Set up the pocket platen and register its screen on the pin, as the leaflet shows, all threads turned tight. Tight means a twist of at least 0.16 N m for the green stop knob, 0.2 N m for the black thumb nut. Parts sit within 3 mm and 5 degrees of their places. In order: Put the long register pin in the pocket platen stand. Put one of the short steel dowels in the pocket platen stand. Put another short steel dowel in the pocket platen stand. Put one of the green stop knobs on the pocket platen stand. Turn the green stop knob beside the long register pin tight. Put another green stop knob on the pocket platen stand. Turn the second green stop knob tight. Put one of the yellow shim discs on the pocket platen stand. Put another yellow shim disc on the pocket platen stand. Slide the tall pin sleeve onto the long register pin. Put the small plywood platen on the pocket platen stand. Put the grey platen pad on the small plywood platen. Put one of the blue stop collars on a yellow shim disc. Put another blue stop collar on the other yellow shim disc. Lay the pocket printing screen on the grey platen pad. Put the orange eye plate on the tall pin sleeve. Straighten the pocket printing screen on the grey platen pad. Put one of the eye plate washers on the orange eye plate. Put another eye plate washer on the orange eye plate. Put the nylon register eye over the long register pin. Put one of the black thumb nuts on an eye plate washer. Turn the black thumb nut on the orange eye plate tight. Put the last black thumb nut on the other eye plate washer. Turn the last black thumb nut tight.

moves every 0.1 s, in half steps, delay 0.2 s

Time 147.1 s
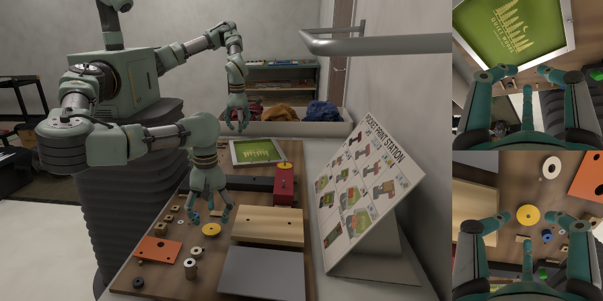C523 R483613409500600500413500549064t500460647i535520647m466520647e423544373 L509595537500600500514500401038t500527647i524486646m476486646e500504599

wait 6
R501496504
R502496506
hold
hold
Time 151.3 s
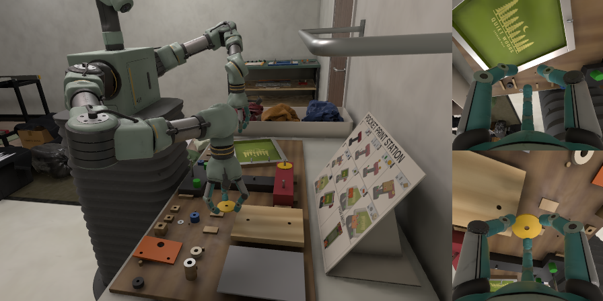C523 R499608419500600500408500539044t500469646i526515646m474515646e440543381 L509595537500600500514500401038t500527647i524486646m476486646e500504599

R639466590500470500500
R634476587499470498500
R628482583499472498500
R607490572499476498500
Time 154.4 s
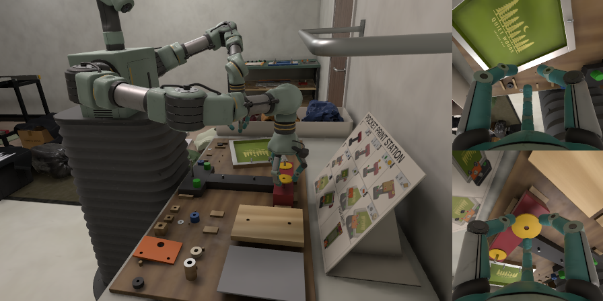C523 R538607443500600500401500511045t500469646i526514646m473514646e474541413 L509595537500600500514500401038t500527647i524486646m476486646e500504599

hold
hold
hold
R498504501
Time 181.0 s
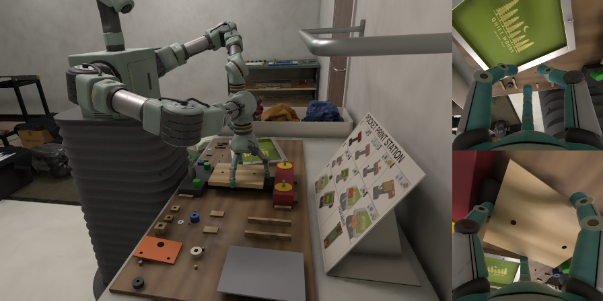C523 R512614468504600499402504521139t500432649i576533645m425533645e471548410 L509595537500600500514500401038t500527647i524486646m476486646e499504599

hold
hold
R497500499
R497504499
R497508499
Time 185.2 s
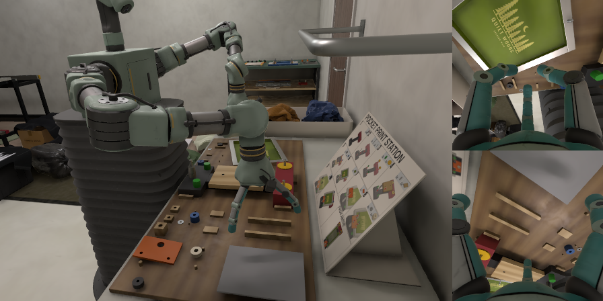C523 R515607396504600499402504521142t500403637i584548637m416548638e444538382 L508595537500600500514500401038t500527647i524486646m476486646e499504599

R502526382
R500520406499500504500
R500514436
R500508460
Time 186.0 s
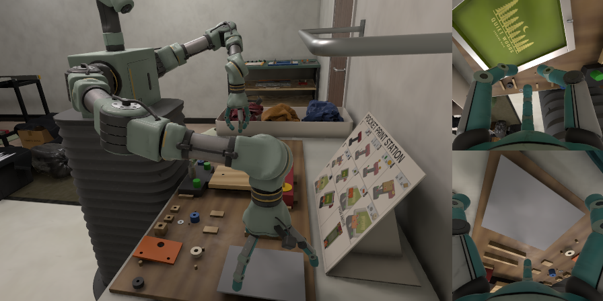C523 R516614368499600500402499520142t500403637i584548637m416548638e448541385 L509595537500600500514500401038t500527647i524486646m476486646e499504599

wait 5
R497496503
R498496505
hold
hold
hold
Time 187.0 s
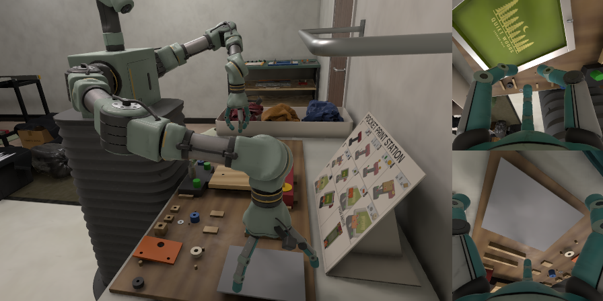C523 R516614368500600500402500521142t500403637i584548637m416548638e448541385 L509595537500600500514500401038t500527647i524486646m476486646e499504599

R497500503
R499508503
R499520504
R499530504
R499536504
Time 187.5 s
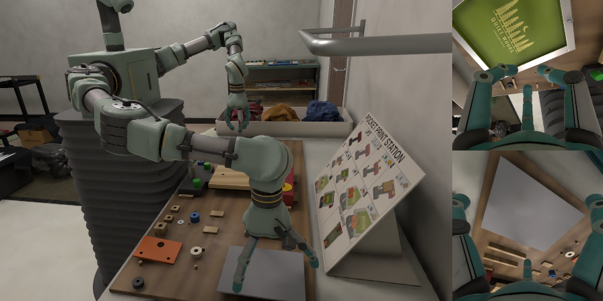C523 R516615369500600500402500521142t500403637i584548637m416548638e448542385 L508595537500600500514500401038t500527647i524486646m476486646e499504599

R497534503t500506504i497499503m505497504
R497526503t500513508i490495507m511494508
R497516503i490494508
Rt500504502i496497503m506497503
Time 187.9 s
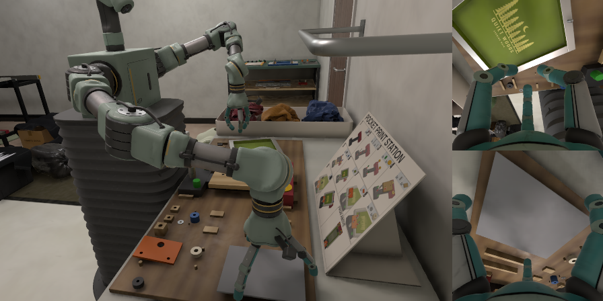C523 R516621369500600500402500521142t500409641i581547640m420546641e449545386 L509595537500600500514500401038t500527647i524486646m476486646e499504599

Rt500496498i496498503m503498502
Rt500498499i496498502m505497502
Rt500504501i490495504m511494504
Rt500510504i485491506m517491506
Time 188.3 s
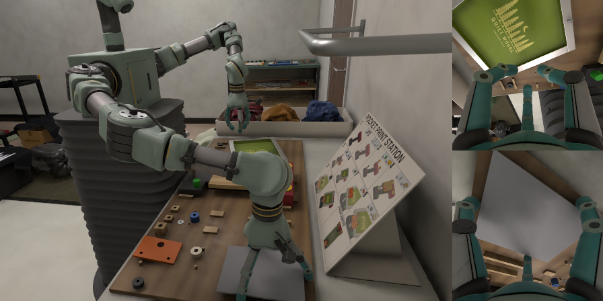C523 R516622369500600500402500521142t500411643i576544644m426543644e449546387 L508595537500600500514500401038t500527647i524486646m476486646e499504599

Rt500509503i484492506m517491506
hold
Rm516493506
hold
Ri484493505
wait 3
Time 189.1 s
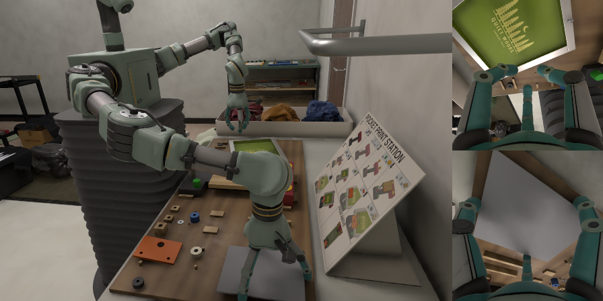C523 R516622369499600500402499521142t500415644i575541644m427540646e450545387 L508595537500600500514500401038t500527647i524486646m476486646e499504599

R499494503
R497486503
R498472511i484494505m517494505
R496456523
R494444549
R490438578
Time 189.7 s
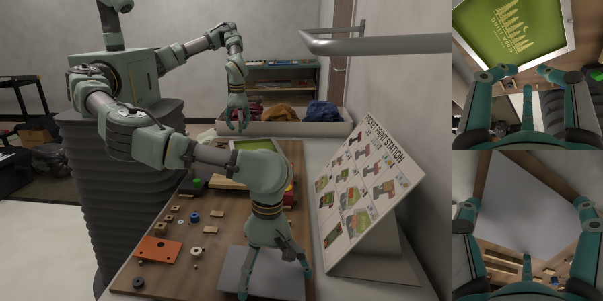C523 R516619370500600500402500521142t500415644i575541644m427540646e448544386 L509595536500600500514500401038t500527647i524486646m476486646e499504599

R488440613i483494506
R485448640
R483456657
R482462666
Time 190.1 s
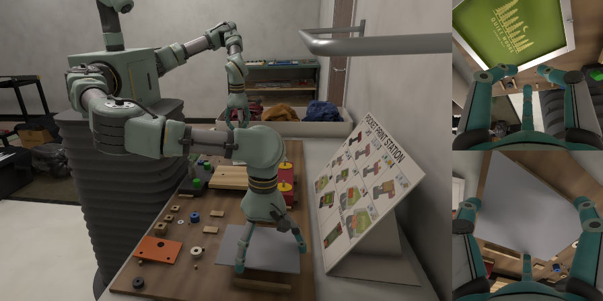C523 R515611384500600499402500521142t500415644i575542644m428540646e445539383 L508595537500600500514500401038t500527647i524486646m476486646e499504599

R481466671
R482470673
R482474671
R482478673i482495506m516495505
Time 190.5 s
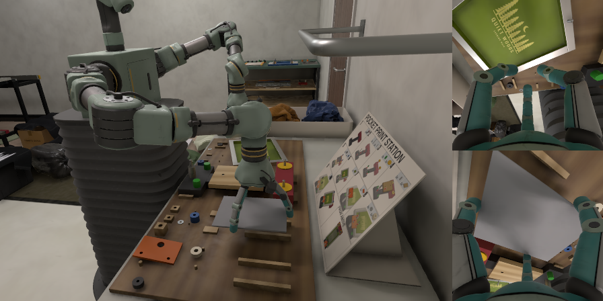C523 R512606410500600499402500521142t500415644i575542644m427540646e447537384 L509595537500600500514500401038t500527647i524486646m476486646e499504599

R482484671
R482490671
R480498667
R481504658
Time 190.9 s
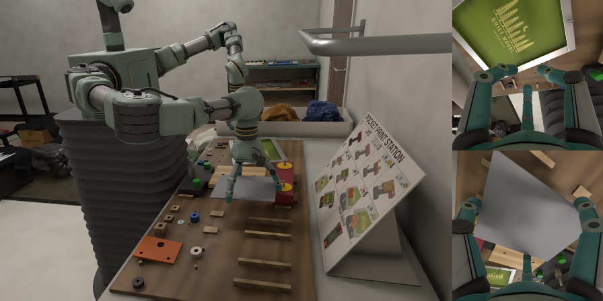C523 R510604436500600499402500521142t500415644i574542644m427541646e456538391 L509595537500600500514500401038t500527647i524486646m476486646e499504599

R482512643
R486520624502500499500
R489524598
R491524576
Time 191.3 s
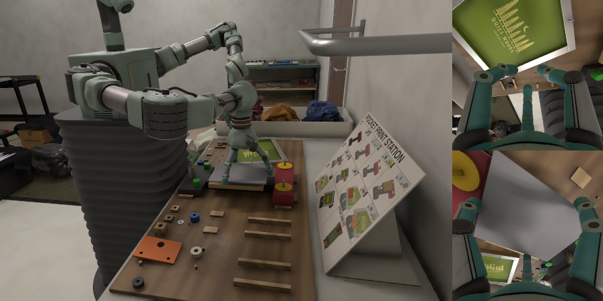C523 R508605459500600499402500521142t500415644i574542644m427541646e467541402 L509595537500600500514500401038t500527647i524486646m476486646e499504599

R493520551
R495514532
R495508517t500506502i482494506m517496505
hold
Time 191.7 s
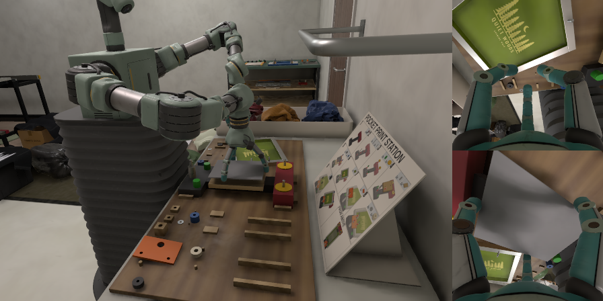C523 R507609469500600500402500521142t500415644i574542644m427541646e471544409 L509595537500600500514500401038t500527647i524486646m476486646e499504599

hold
hold
Ri481494506
hold
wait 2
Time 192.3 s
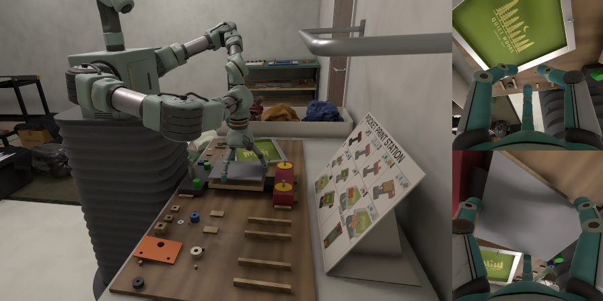C523 R507610470500600500402500521142t500416644i574542644m427541646e471545409 L509595537500600500514500401038t500527647i524486646m476486646e499504599

hold
R499498496
hold
Rt500505502
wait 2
R497504499i480494506
R499512496501500502500
R499518496
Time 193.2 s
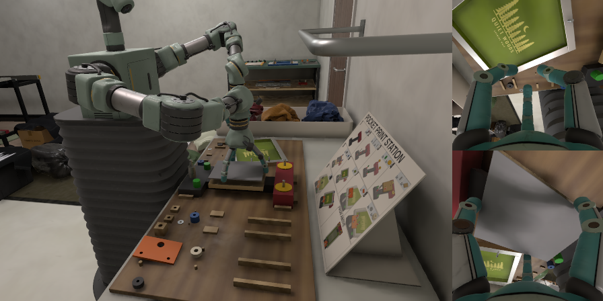C523 R507610469500600500402500521142t500415644i574542644m427541646e471545409 L509595537500600500514500401038t500527647i524486646m476486646e499504599

R499520496i481494506
R499516496
R497514499t500504501i486496505m512497504
R497508499t500501501i495499502m504499502
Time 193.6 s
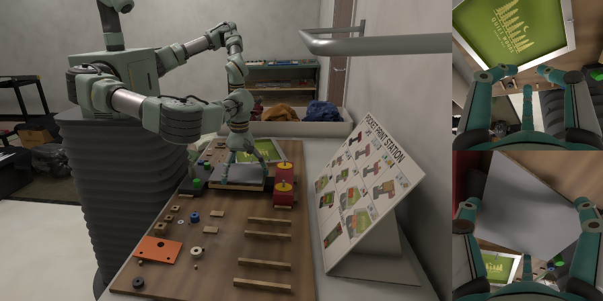C523 R507613469499600500402499521142t500415644i574542644m427541646e471547409 L509595537500600500514500401038t500527647i524486646m476486646e499504599

Rt500499500i501500500m499500500
R497504499498498501500t500498500i502501499m499501499
Rt500498499i503502498m498502498
Rt500497498i503502497m498502498
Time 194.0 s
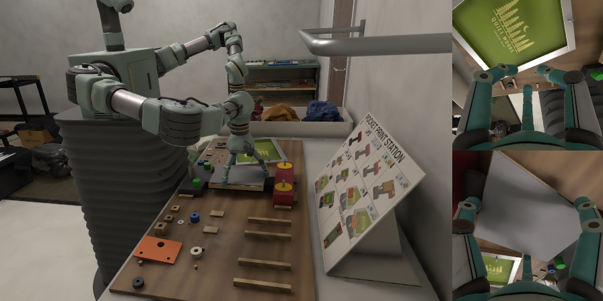C523 R507614469499600500402499521142t500413644i576543644m425542645e471548409 L508595537500600500514500401038t500527647i524486646m476486646e499504599

R496498499t500488491i510507491m491507492
Rt500490493i508505493m490508490
Rt500494496i504503497m494504495
Rm499501499
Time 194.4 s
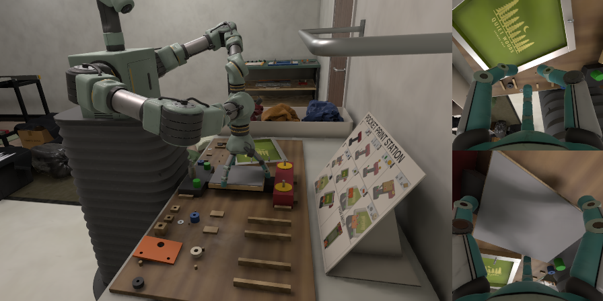C523 R507615469499600500402499520142t500405638i582547638m419546640e471548409 L509595537500600500514500401038t500527647i524486646m476486646e499504599

R500496500t500501501 L496498499500498500500
R500490500m501499501 L488500496500492500500
R497480499 L477502489500482500500t500502500i502499500m498499500
R493464492 L456510478500464500500
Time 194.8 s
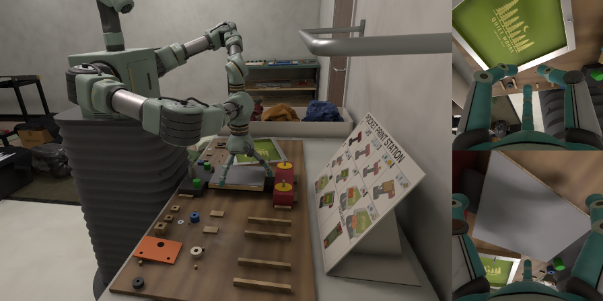C523 R507615469499600500402499520142t500402637i584549637m416549637e471548409 L508595537500600500514500401038t500527647i524486646m476486646e499504599

R488448479 L432516465500444500500m499499500
R479438454 L408526453500422500500e531558461
R470434430 L390534444500404500500
R459438404 L380544440500394500500
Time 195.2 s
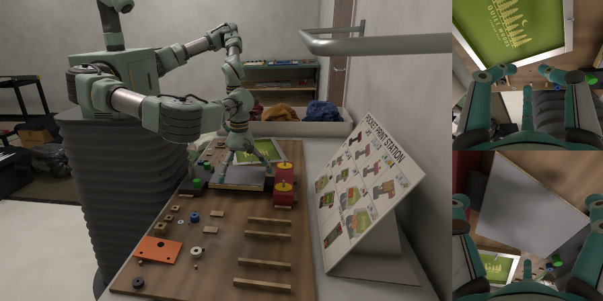C523 R506610467499600499402499520142t500403637i584548637m416548637e470543407 L502597533500600500534500406042t500529647i525485646m475485646e502507595

R449444384 L380550440500388500500
R443452372 L382554441500390500500
R440460364 L391554446500396500500
R439466363500500500500 L407550455498412501500e516586409
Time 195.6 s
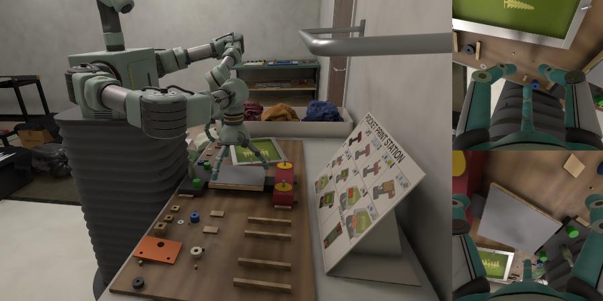C523 R500600453499600500402499520142t500403637i584548637m416548637e459537393 L484604524500600500578500437042t500529647i526485646m475485646e508521583

R439474363 L426542465498428501500
R439480363 L449530476497450499500
R438486365500500500500 L467518486500468500500
R442490376 L483508494500482500500
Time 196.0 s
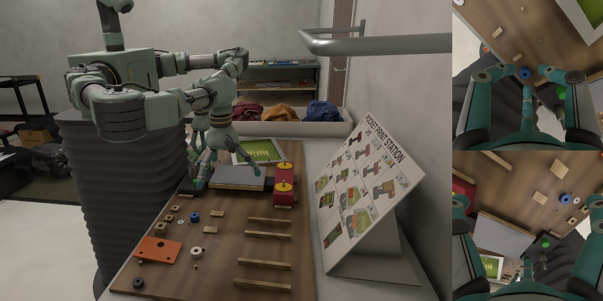C523 R491596431500600500402500520142t500403637i584548637m416548637e440533379 L471612517500600500598500479042t500529647i526485646m475485646e510533570

R449494391
R461496416
R473498444
R485498469
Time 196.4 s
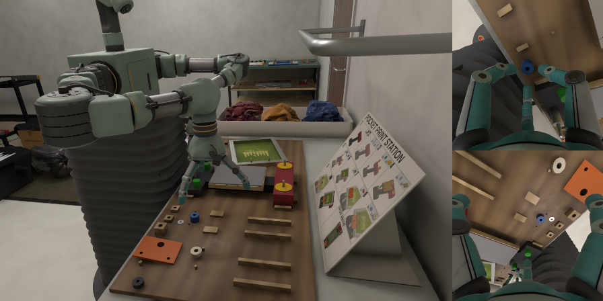C523 R483595412500600500402500520142t500403637i584548637m416548637e423532372 L468614516500600500599500489042t500529647i526485646m475485646e510536568

hold
hold
hold
hold
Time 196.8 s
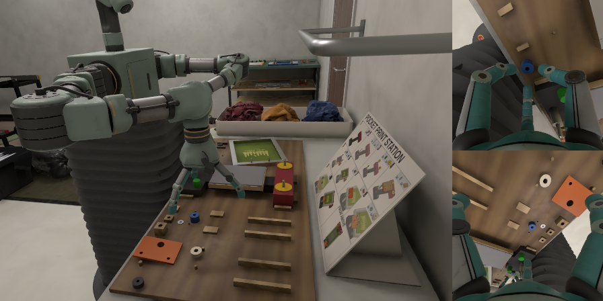C523 R481595406500600500402500520142t500403637i584548637m416548637e420532371 L468614516500600500599500490042t500529647i526485646m475485646e510536568

hold
hold
hold
R499496504
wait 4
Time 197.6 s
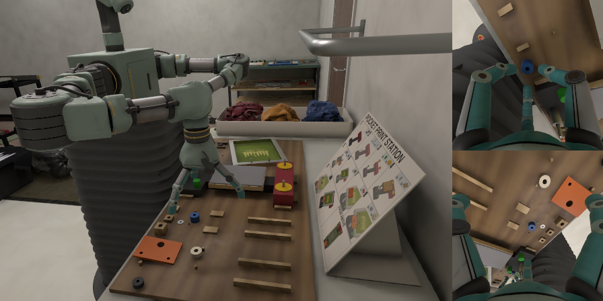C523 R481595406500600500402500520142t500403637i584548637m416548637e420532371 L468614516500600500599500489042t500529647i526485646m475485646e510536568

L497504503
L497512503
L497524503
L497534503
L498538501
L499536503t500496500i497502500m503502500
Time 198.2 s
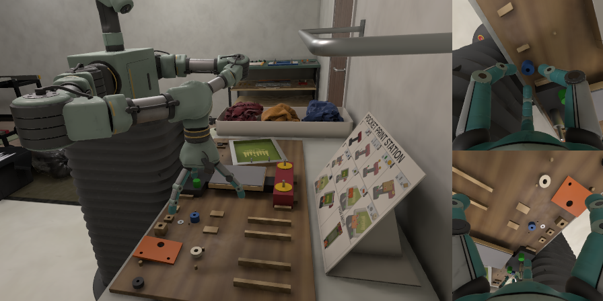C523 R481595406500600500402500520142t500403637i584548637m416548637e420532371 L468616516500600500599500489042t500529647i526485646m475485646e510538568

L498528501t500495500i496502500m504503500
L499518503t500495500
Lt500495500i496502500m504502500
Lt500495500m504502500
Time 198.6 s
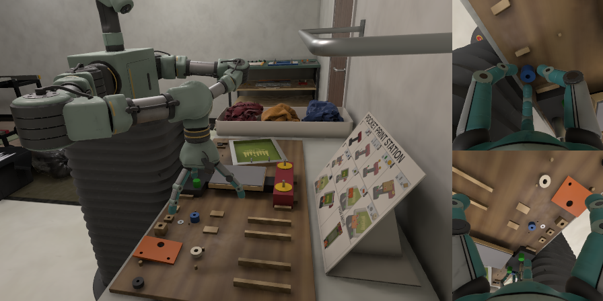C523 R481595406500600500402500520142t500403637i584548637m416548637e420532371 L468622516500600500599500489035t500525647i523487646m477487647e510542567

Lt500495500i496502500m504502500
Lt500495500i496502500m504502500
Lt500495500i496502500m504503500
Lt500499500i496502500m500501500
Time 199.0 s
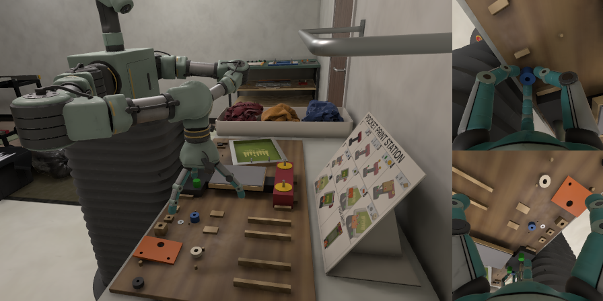C523 R481595406500600500402500520142t500403637i584548637m416548637e420532371 L468622516500600500599500489025t500519647i519489646m482489647e510543568

Lt500497498i497502498m504502498
Lt500494497i493504497m508505496
Lt500493497m509505496
Li494504497
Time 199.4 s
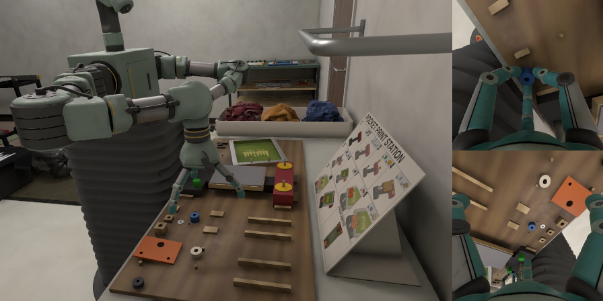C523 R481595406500600500402500520142t500403637i584548637m416548637e420532371 L468622516500600500599500489022t500518647i517490646m483490647e510543568

hold
L498494501i493504496
L498488501
L506474498
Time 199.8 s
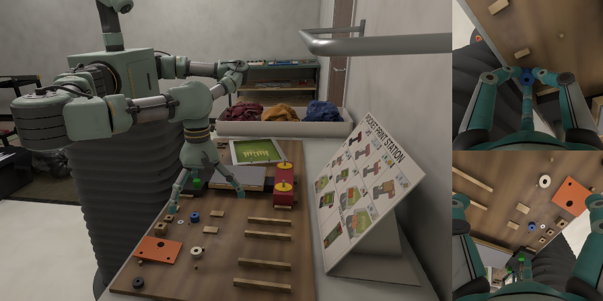C523 R481595406500600500402500520142t500403637i584548637m416548637e420532371 L468623516500600500599500489021t500517646i517490646m483490647e510543568

L517462494500502500500i493504497m509505496
L539448484500504500500
L562440473500506500500e504432511
L590440461500508500500
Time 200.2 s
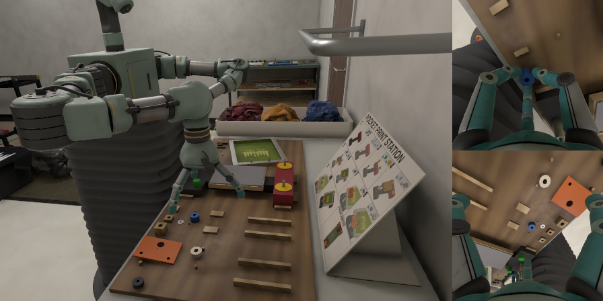C523 R481595406500600500402500520142t500403637i584548637m416548637e420532371 L469619515500600500599500489021t500517646i517490646m483490647e510539568

L609442449498508501500
L624446444498510501500
L631450439497510499500
L636454440499510498500
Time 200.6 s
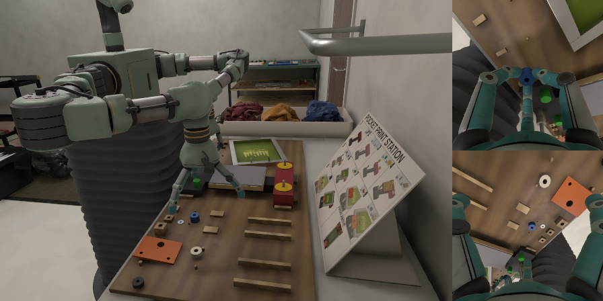C523 R481595406500600500402500520142t500403637i584548637m416548637e420532371 L483610509500600500599501485021t500517646i517490646m483490646e510529569

L637458437499510498500t500493497i492504497m509506495
L637464437499510498500
L639470438499510498500
L639476438499512498500t500492496i491505496m510506495
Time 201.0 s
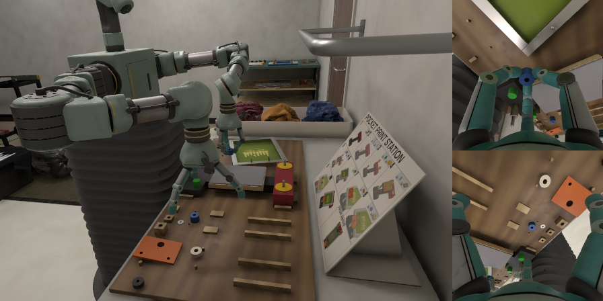C523 R481595406500600500402500520142t500403637i584548637m416548637e420532371 L504604499500600500598500480021t500517646i517490646m483490646e510523565

L639480438499512498500
L636484440497510499500m511507495
L626488443497510499500
L610494451499508498500
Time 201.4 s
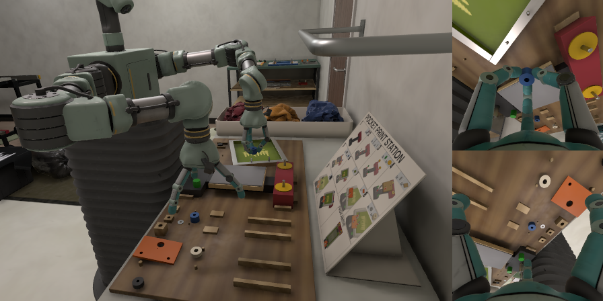C523 R481595406500600500402500520142t500403637i584548637m416548637e420532371 L526600489500600501597501474021t500516646i517490646m483490646e509523553

L590496461499508498500
L561498474
L538498486
L517496494
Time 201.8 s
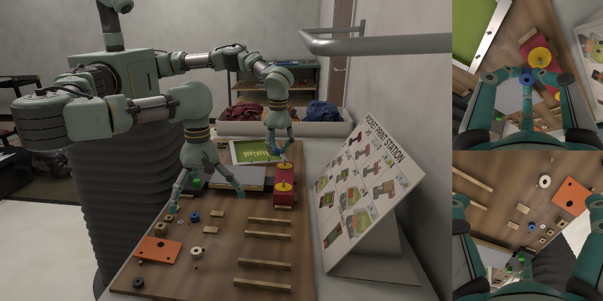C523 R481595406500600500402500520142t500403637i584548637m416548637e420532371 L543600481499600500595501470021t500517646i517490646m483490646e506526539

L508496499
hold
hold
hold
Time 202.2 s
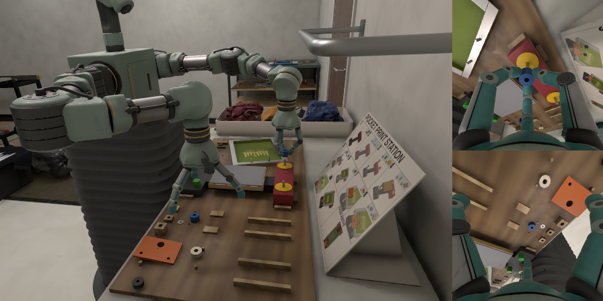C523 R481595406500600500402500520142t500403637i584548637m416548637e420532371 L546600480500600500595500469021t500517646i517490646m483490646e505527536

hold
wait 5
L497504503
L498512505
L498520505
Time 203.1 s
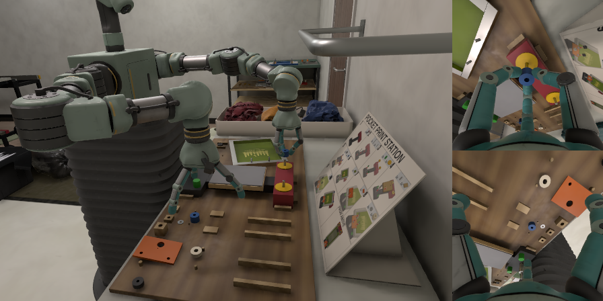C523 R481595406500600500402500520142t500403637i584548637m416548637e420532371 L547600479500600500595500469021t500517646i517490646m483490646e505527536

L498524505
L497522503
L497518503i490505495m511507494
hold
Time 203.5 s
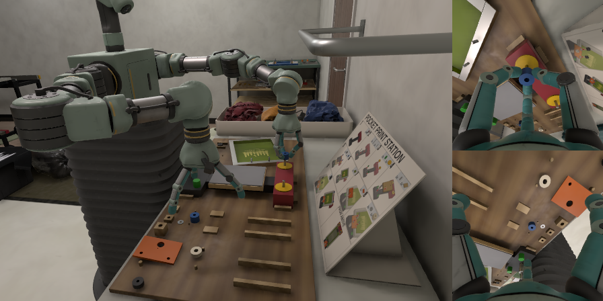C523 R481595406500600500402500520142t500403637i584548637m416548637e420532371 L547604480500600500595500469021t500517646i517490646m483490646e505530536

hold
hold
hold
hold
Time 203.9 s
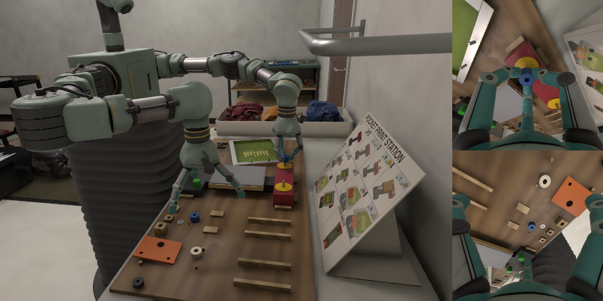C523 R481595406500600500402500520142t500403637i584548637m416548637e420532371 L547605480500600500595500469020t500517646i516490646m483491646e505531535

hold
hold
L495498504
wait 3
L495504504
L495512504
L495518504
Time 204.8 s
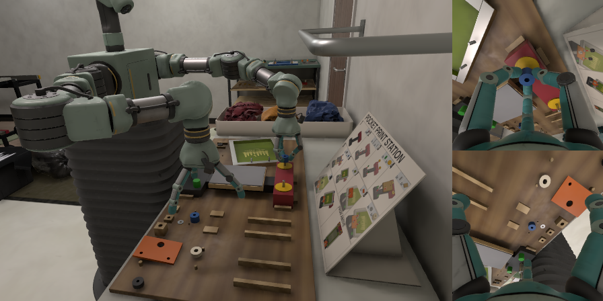C523 R481595406500600500402500520142t500403637i584548637m416548637e420532371 L547605480500600500595500469020t500517646i516490646m483491646e505531536

L495522504
L495518504
L495514504t500494498i493503497m508505496
Lt500498499i498501499m503502499
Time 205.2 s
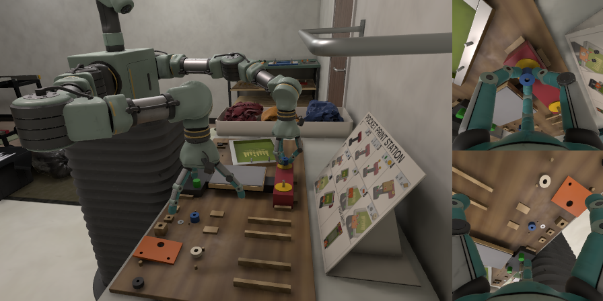C523 R481595406500600500402500520142t500403637i584548637m416548637e420532371 L547609480500600500595500469020t500517646i516491646m483491646e505533536

L497502503500498500500t500501500i501500500m499499500
Lt500502500i502499500m498499500
Lt500503500i503498500m497498500
Lt500504500i503497500m497498500
